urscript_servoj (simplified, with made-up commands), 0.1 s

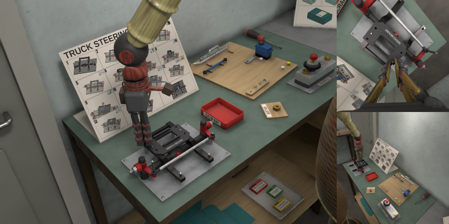R joints -45 38 33 73 0 36 -7, 487 452 960, -1 0 -100, -78 63 0, 13. Torso joints 415. Base. Camera -200 773 1621, 68 -40 -61, -55 -83 -7
servoj([-0.7781, 0.6628, 0.5846, 1.2737, 0.0067, 0.6223, -0.1161])
rq_move(231)
set_torso([0.415])
set_base([0.000, 0.000, 0.0000])

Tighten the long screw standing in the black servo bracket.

servoj([-0.7852, 0.6535, 0.5913, 1.2832, 0.0001, 0.6090, -0.6357])
set_base([0.000, 0.000, 0.0001])
